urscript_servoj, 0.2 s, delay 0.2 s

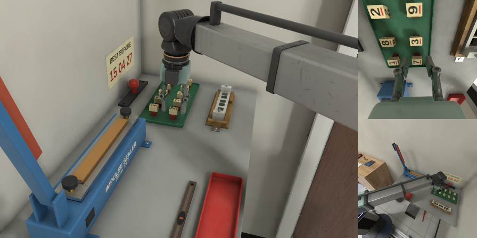R joints -51 88 191 191 0 -88 50, 577 657 893, 0 0 -100, 2 -100 0, 40. Torso joints 662. Base. Camera -166 467 1345, 82 19 -54, 26 -97 4
servoj([-0.8963, 1.5330, 0.191, 0.191, -0.0032, -1.5309, 0.8721])
rq_move(148)
set_torso([0.662])
set_base([0.000, 0.000, 0.0000])

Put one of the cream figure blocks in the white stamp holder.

servoj([-0.8957, 1.5295, 0.192, 0.192, -0.0006, -1.5340, 0.8643])
rq_move(201)
